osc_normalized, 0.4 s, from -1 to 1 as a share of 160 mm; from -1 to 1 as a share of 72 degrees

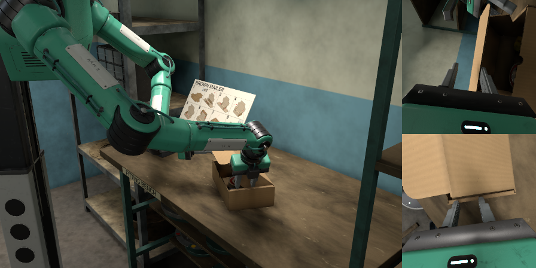R 638 -181 102, -5 41 -91, 99 12 0, 40. L 546 -20 179, 94 -33 8, 9 2 -100, 45. Base. Camera 429 -1245 669, 6 94 -35, 100 -7 -1

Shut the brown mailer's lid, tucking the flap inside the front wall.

[-0.005, 0.007, -0.107, 0.001, 0.002, 0.001, 0.28, -0.143, 0.044, 0.031, 0.015, 0.162, 0.037, 0.18, 0.000, 0.000, 0.000]
